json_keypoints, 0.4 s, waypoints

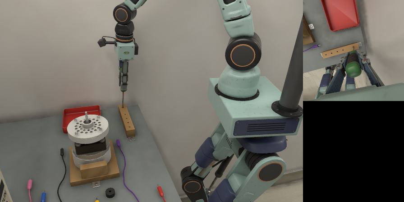R 428 -171 151, 8 -5 -100, 19 -98 7, 26. Base. Camera 385 810 642, -6 -86 -51, -100 7 0
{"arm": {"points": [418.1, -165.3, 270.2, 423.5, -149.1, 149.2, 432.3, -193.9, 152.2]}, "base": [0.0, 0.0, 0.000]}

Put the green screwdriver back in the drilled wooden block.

{"arm": {"points": [401.5, -155.3, 256.3, 417.9, -156.7, 137.0, 421.6, -176.2, 139.4]}, "base": [0.1, -0.1, 0.000]}
